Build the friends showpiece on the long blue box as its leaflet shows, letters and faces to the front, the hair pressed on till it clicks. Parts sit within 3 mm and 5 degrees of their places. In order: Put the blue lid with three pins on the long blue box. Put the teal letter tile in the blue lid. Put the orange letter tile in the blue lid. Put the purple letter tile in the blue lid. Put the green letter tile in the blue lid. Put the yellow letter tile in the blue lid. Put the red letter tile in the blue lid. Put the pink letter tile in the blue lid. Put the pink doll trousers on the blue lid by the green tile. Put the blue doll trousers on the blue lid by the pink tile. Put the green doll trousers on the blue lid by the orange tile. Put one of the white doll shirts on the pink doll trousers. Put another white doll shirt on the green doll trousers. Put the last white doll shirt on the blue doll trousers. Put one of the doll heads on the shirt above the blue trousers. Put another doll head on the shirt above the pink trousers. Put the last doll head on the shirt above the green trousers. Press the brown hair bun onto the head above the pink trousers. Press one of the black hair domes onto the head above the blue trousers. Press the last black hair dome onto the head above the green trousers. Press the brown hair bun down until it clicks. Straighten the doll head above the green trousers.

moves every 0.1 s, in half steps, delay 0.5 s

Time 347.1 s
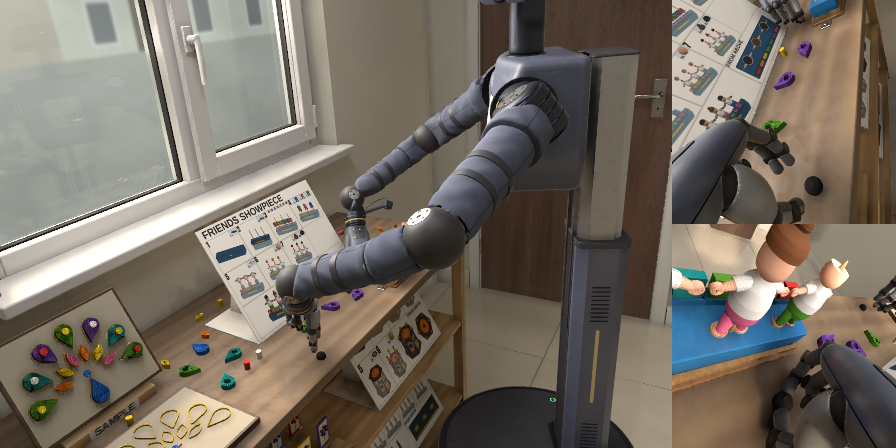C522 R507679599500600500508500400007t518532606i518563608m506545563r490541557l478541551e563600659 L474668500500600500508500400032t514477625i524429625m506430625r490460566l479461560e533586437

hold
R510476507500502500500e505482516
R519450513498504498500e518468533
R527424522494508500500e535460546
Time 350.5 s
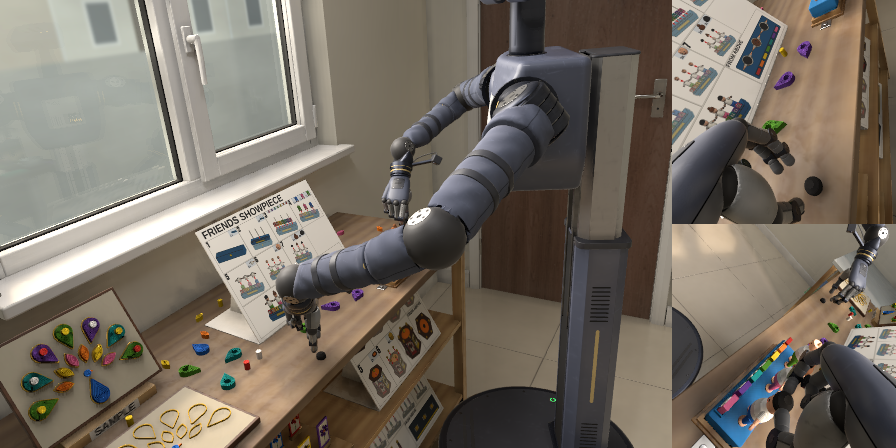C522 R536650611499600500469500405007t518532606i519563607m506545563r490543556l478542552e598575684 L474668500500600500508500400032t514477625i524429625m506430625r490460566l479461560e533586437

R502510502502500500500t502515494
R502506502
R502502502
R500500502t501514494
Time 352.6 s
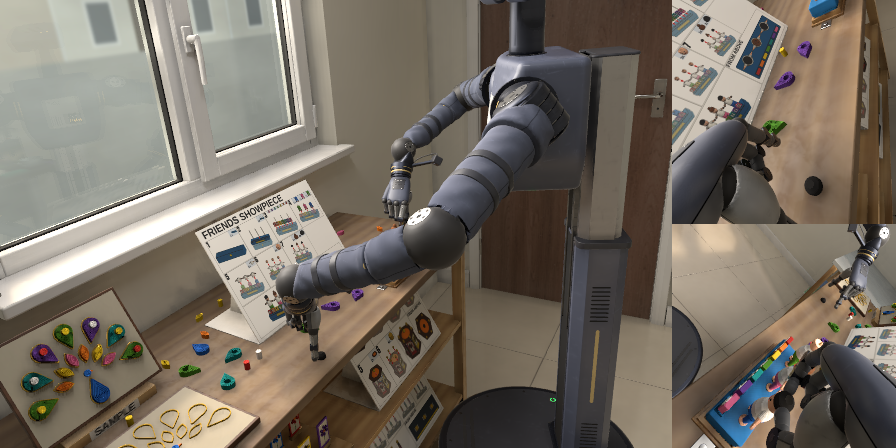C522 R536650611498600500469500405006t518533606i518562607m506545563r490543556l478542551e598575684 L474668500500600500508500400071t515512623i516395624m506457576r490460566l479461560e533586437

R500460500t500495501i500504500 L506532500t500487484i501514483
R500462500t499492501i499506500m500499505r500499502l501499504 L504540500t500490484i501511486
R500476500t499494501m500500506r500498506l501499503 L504542500t501489489i502510493e497514514
Rt499496500i499503501m500500506r500499504l501498506 L500536498t500498498i500499500
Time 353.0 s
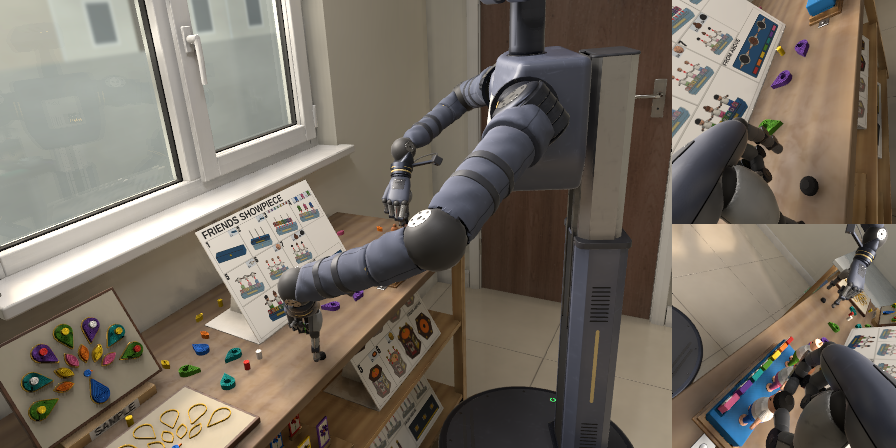C522 R536650611499600500469500405007t518532606i518563607m506545563r490543556l478542551e598575684 L475670500500600500508500400054t515500624i515406625m506457575r490460566l479461560e533587437

Rm500500506l500499503 L498520500t500496499i500502499m500500498r500500499l500500499
Rm500499505r500500502 Lt500498499i500501499m500500499r500500501l500501500
Rm500499504l500500502 Li501505499r500500499l500500499
Rr500500502 Lt501496499i501506499m500500497r500500497l501500497
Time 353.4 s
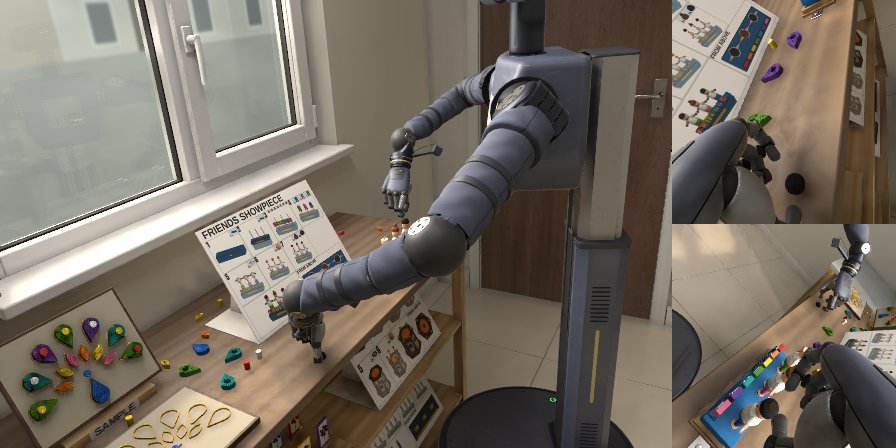C522 R536643611498600501469500405016t517525607i517569607m507544565r490542557l478541552e599572684 L476677500500600500508500400030t516485609i516423608m506457575r490460566l479461560e533590439

Rr500500502 Lt501496499i501506499r500500497
Rr500500502l501500502 Lt500496499i500504499m500500497r500500497
Rr500500502 Lt500496499i500503499m500500497r500500497l501499498
Lt500496500i500503500m500500497l501499498
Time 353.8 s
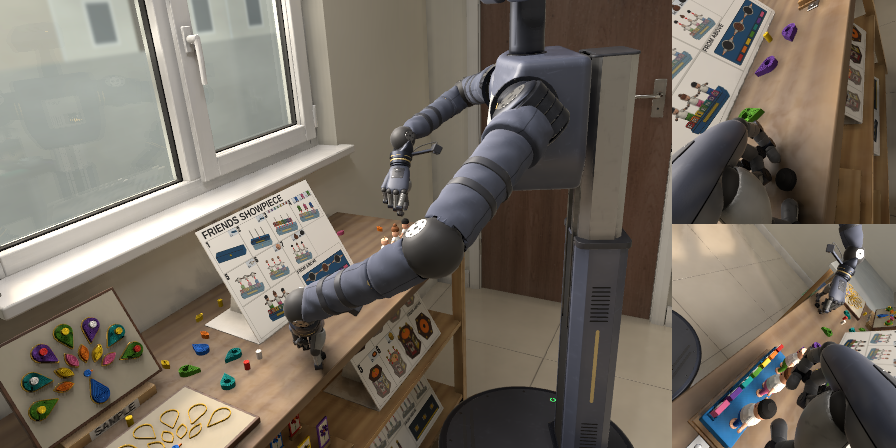C522 R536642612499600501469500405020t517523607i517571608m506544573r490541562l478539556e599572685 L476680500500600500508500400024t516480607i516426607m506457573r490460566l478461559e533592441

Rr500499501 Lt501500501i500501502m500500504r500500504l500500504
Rr500499501 Lt501495501i500503502
Lt500497501i500503501m500500505
Li500504501l500500501
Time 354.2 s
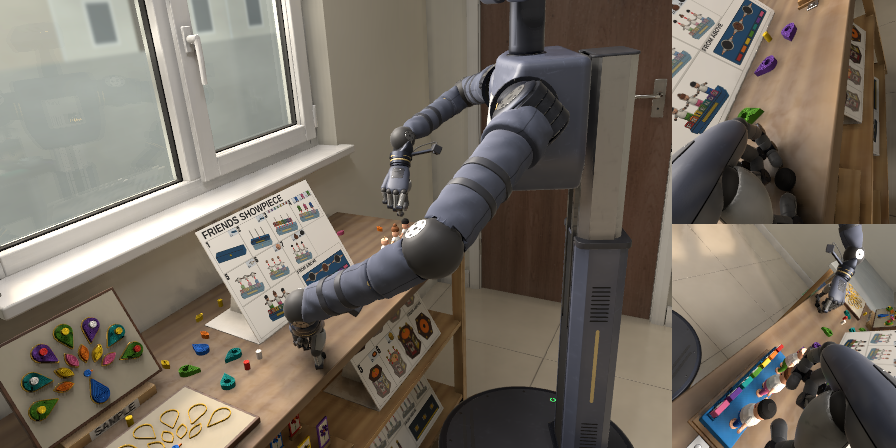C522 R536642612499600501469500405019t517523607i517571608m506543574r490541564l478539559e599572685 L476681500500600500508500400016t517476605i517433606m506457570r490460562l479461556e533592441

Lt500497500
hold
Lt500500499i500501499
Lt501498498i501504498m500500498r500499498l500500498
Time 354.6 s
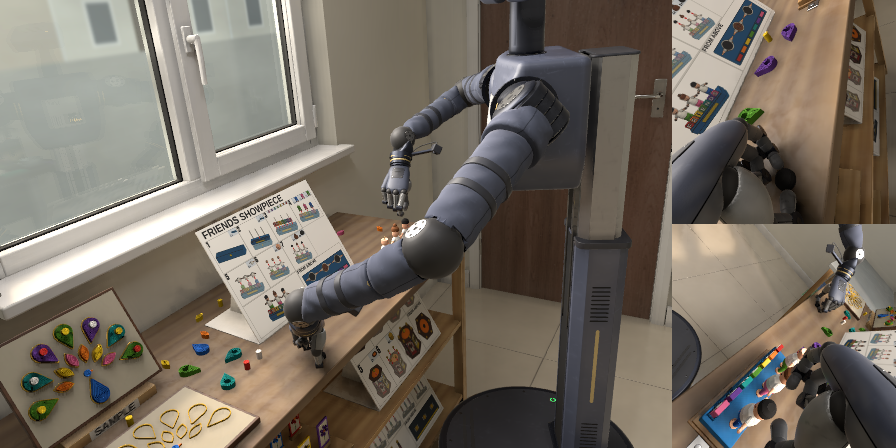C522 R536642612499600501469500405019t517523607i517571608m506543574r490540566l479539559e599572685 L476680500500600500508500400011t517472606i518435607m506457573r490460565l479461559e533592441

Lt501497498i501505497m500500497r500500497
Lm500500497l501500497
Lt500496499i501506498m500500497r500500497
L500496500m500500497r500500497l501499497
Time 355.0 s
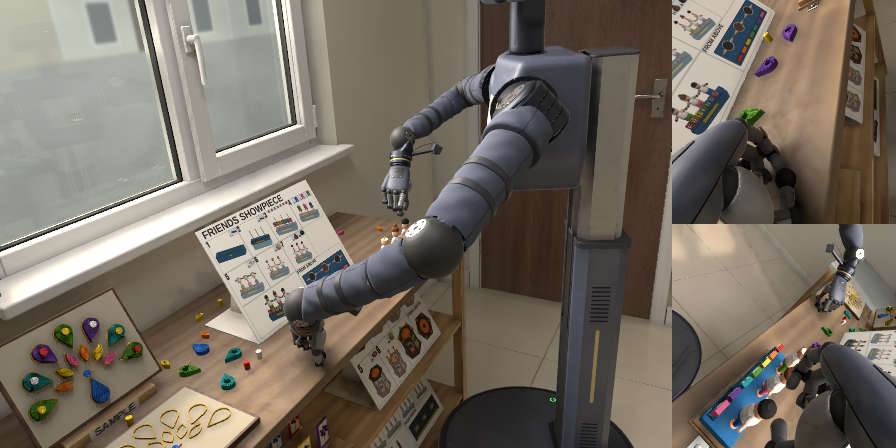C522 R536642612499600501469500405019t517523607i517571608m506543574r490540566l479539559e599572685 L476680500500600500508500400007t517470607i518437608m506457574r490460566l479461560e533592441

L500488500m500500497
L500480500t500496498m500500497r500500497l500500498
L500476500m500500497l500500498
L500478500
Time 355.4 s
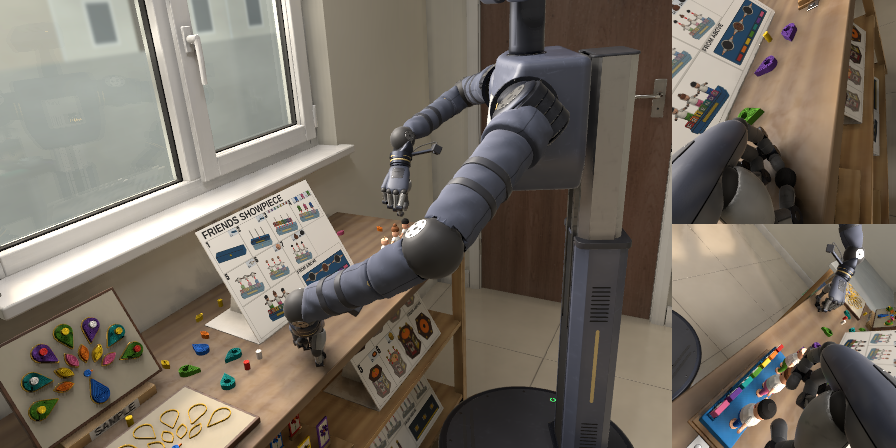C522 R536642611499600501469500405019t517523607i517571608m506543574r490540566l479539559e599572685 L476680500500600500508500400007t518469606i518438607m506457571r490460563l479461557e533592441

Lm500500497r500499498l500499498
hold
hold
R491496516502494492500 L511490521m500499499r500499498l500499499
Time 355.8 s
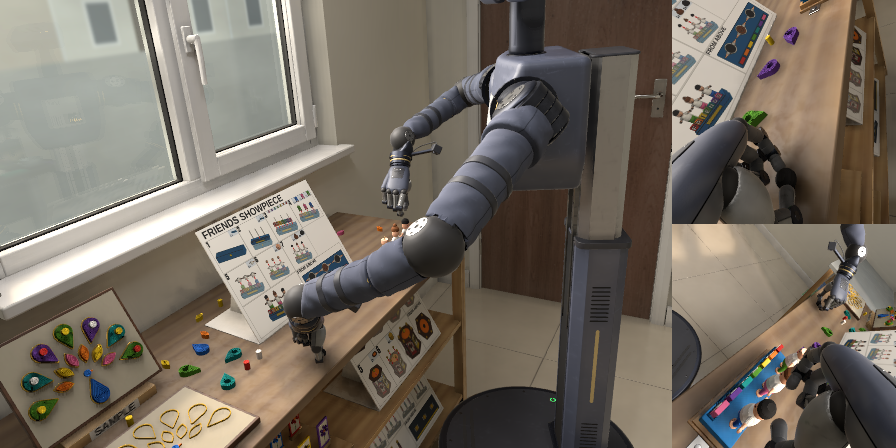C522 R536642611499600501469500405019t517523607i517571608m506543574r490540566l479539559e599572685 L476678500500600500508500400006t518469606i518438608m506457567r490460560l479460554e533591440

R486488533503490488500 L524478545
R497476548 L534466568
R515470555498500502500 L543458585m500499499r499498499l500500499
R523470553498506506500 L551454593500502500500e479478509
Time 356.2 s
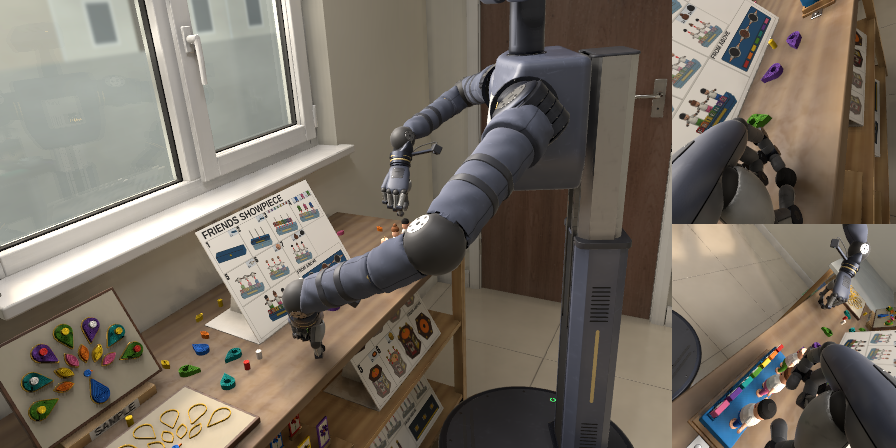C522 R536642612499600501469500405019t517523607i517571608m506543574r490540566l479539559e599572685 L476676500500600500508500400006t518469606i518438608m506457564r490459558l479459552e533589439

R524476541498508506500 L555454593
R513488523 L553456593500502500500
R504498506 L553458593500504500500
L553458593
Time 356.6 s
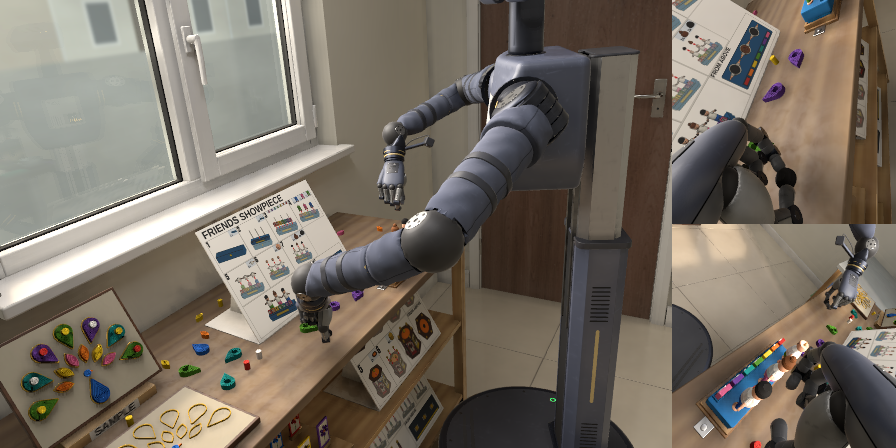C522 R535639619503600502474502404019t517523607i517571608m506543574r490540566l479539559e599570685 L481670510500600500508500400007t518469606i518438608m506456563r490458556l478458551e533588438

L555458595500502500500
L555458595500504500500e463500552
L553458595
L549458595500504500500
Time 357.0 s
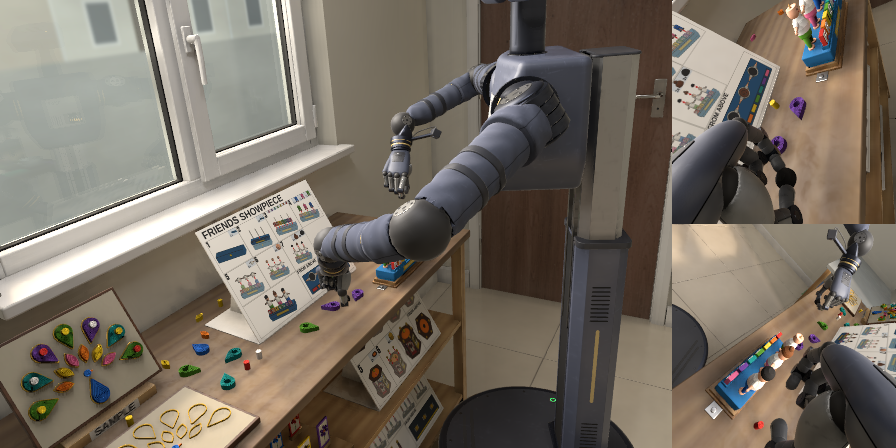C522 R539635626500600500470500405019t517523607i517571608m506543574r490540566l479539559e609563686 L493661531500600500506500400007t518469606i518438608m506455562r490457556l478458551e528584441

L547458597502504500500
L547462599502506500500
L545466599502508500500
L537482588502508500500
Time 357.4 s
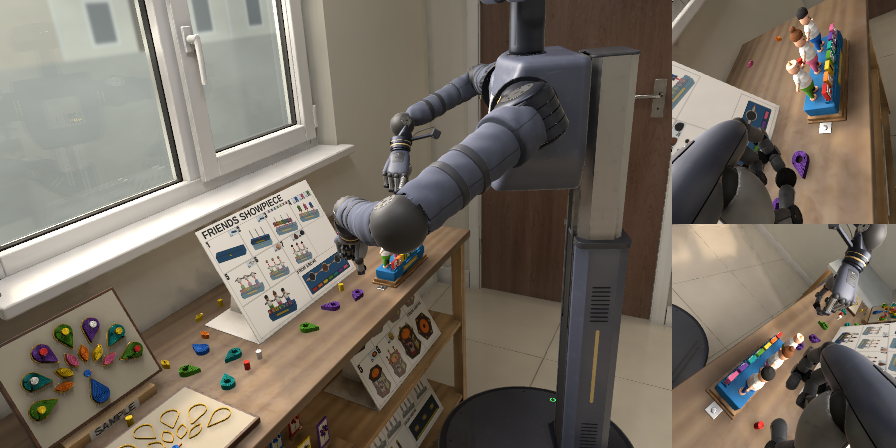C522 R539635626500600500470500405019t517523607i517571608m506543574r490540566l479539559e609563686 L504652551499600499504499400007t518469606i518438608m506455562r490457556l478458551e521585450

L530500572502508500500
L518522543
L507534516500502500500e503512520
L502526500
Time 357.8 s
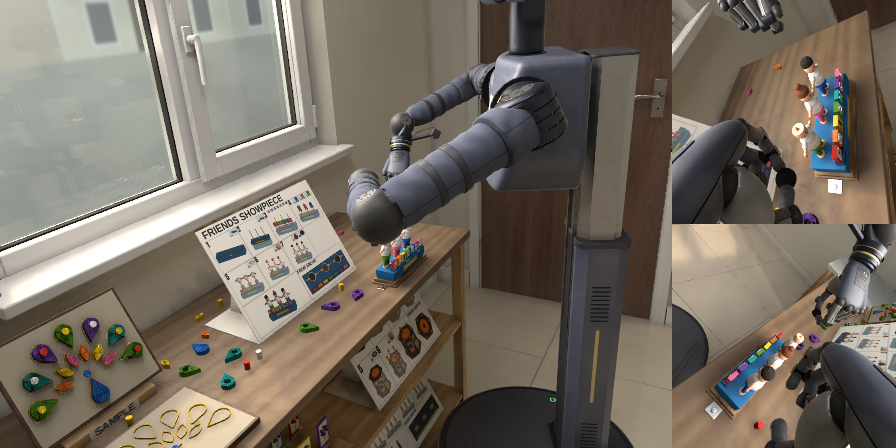C522 R539635626500600500470500405019t517523607i517571608m506543574r490540566l479539559e609563686 L514643572499600500500500400007t518469606i518438608m506455562r490457556l478458551e514587466

hold
hold
hold
L502502502504500500500
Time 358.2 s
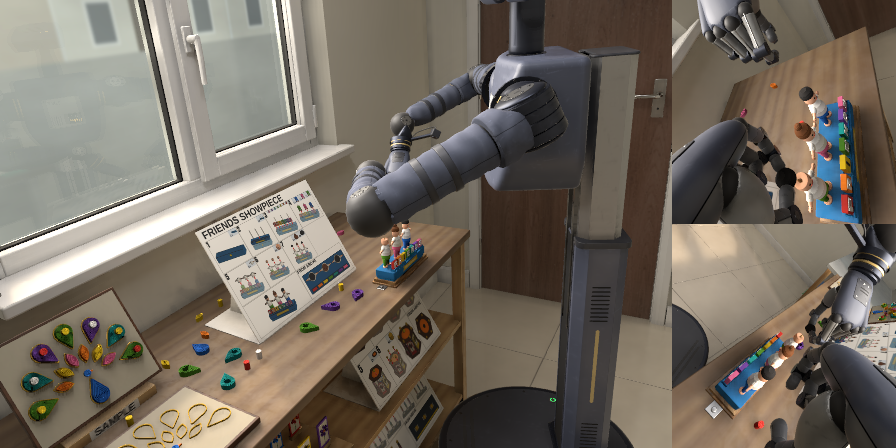C522 R539635626500600500470500405019t517523607i517571608m506543574r490540566l479539559e609563686 L519645585500600501495501400007t518469606i518438608m506455562r490457556l478458551e511590481

L502506504506500502500
L502512502
L502516500t499497499i501507497
L500512500
hold
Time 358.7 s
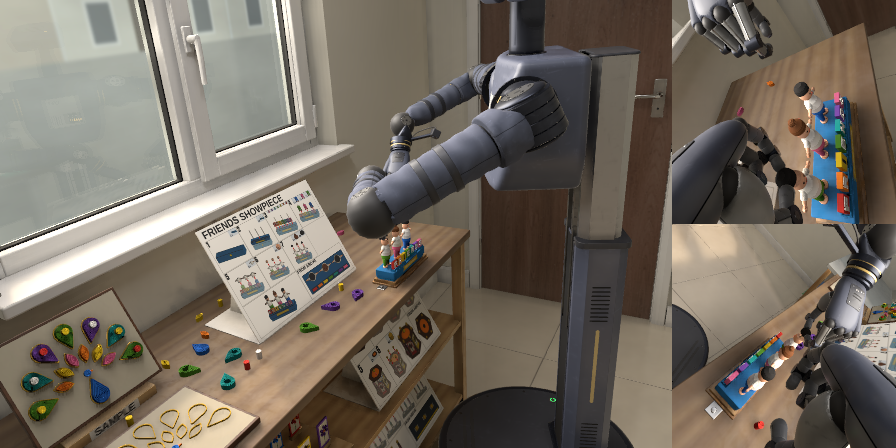C522 R539635626500600500470500405019t517523607i517571608m506543574r490540566l479539559e609563686 L519647585499600501495501400007t518469606i518438608m506455562r490457556l478458551e512590482

hold
Lt500495498i502507496
Li502508496
Lt500494497
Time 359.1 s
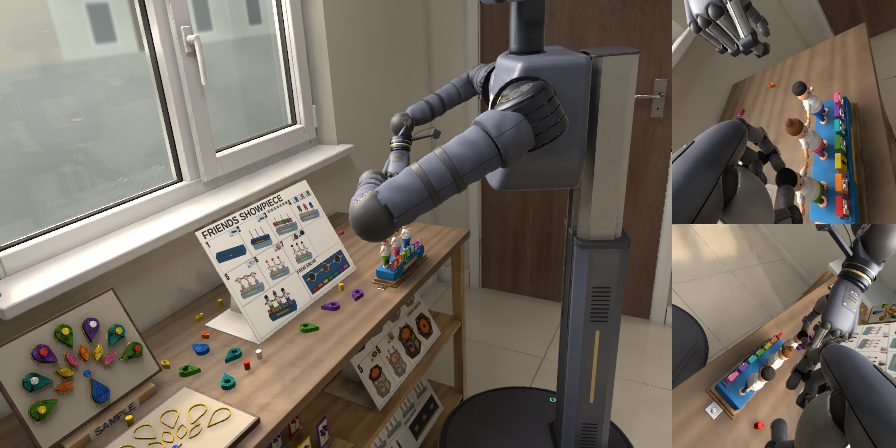C522 R539635626500600500470500405019t517523607i517571608m506543574r490540566l479539559e609563686 L520649586499600503495503400007t518469606i518438608m506455562r490457556l478458551e513592481

Li501509495
L500510500
L500516500
L500514498t500493497
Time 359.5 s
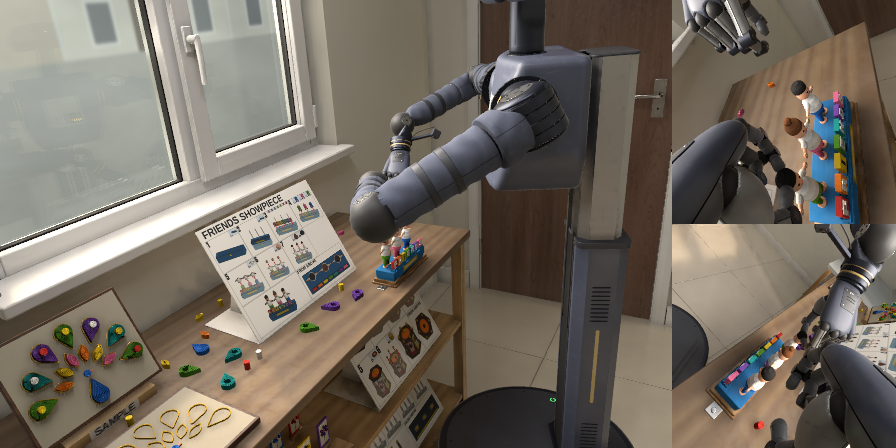C522 R539635626500600500470500405019t517523607i517571608m506543574r490540566l479539559e609563686 L520650586498600503495503400007t517469607i518439608m506455562r490457556l478458551e513593481

Lt500492497i502510495
Lt500491497i502511495
hold
Li502512495
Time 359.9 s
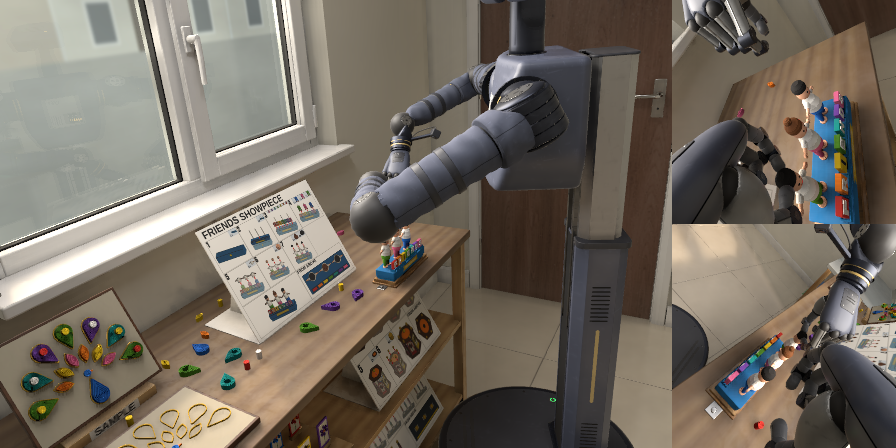C522 R539635626500600500470500405019t517523607i517571608m506543574r490540566l479539559e609563686 L520650586498600503495503400007t517469606i518438607m506455562r490457556l478458551e513593481

L500506498t501491497
L500502498
L500502498
hold
Lt500493497i502510494
Li502510495
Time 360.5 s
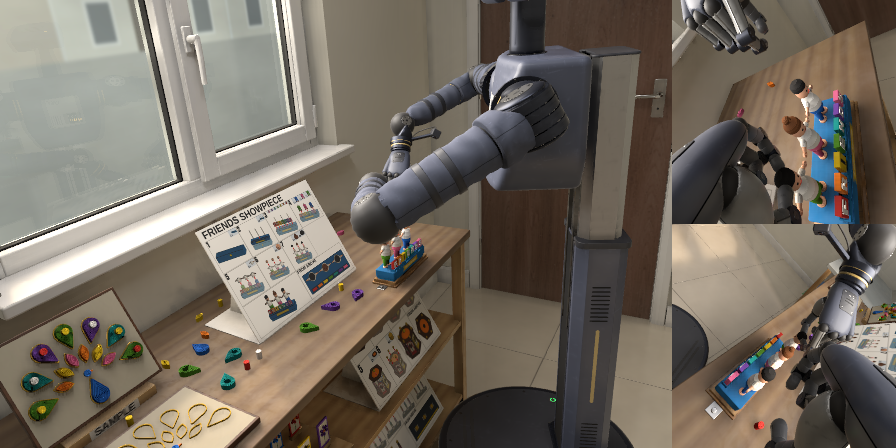C522 R539635626500600500470500405019t517523607i517571608m506543574r490540566l479539559e609563686 L520650586498600504495504400007t517468606i518439607m506455562r490457556l478458551e513593481

Lt500495498i501507496
Lt500498499i500503499
Lt500501500i500499500
Lt500503500i500498500
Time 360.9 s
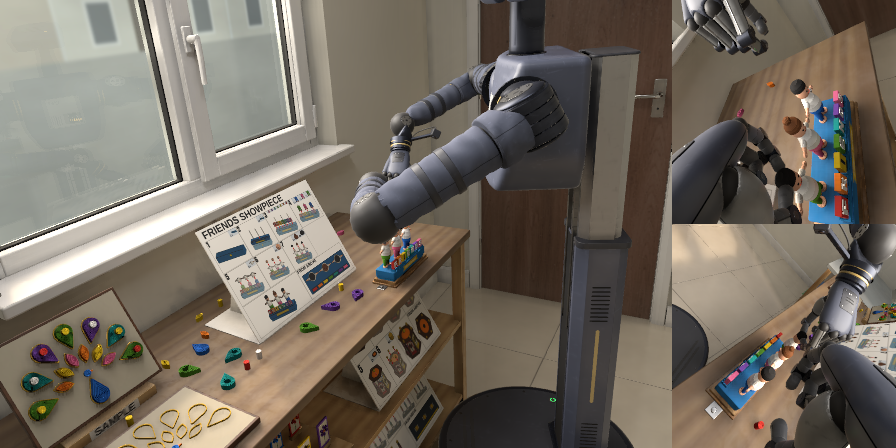C522 R539635626500600500470500405019t517523607i517571608m506543574r490540566l479539559e609563686 L520650586498600503495503400007t517468606i518439608m506455562r490457556l478458551e513593481

Lt500504500i500497500
Lt499505500i499496500
Lt499507500i499492500m500501505r500502504l501501504
Lt500505500i499494500m500502507l500501503
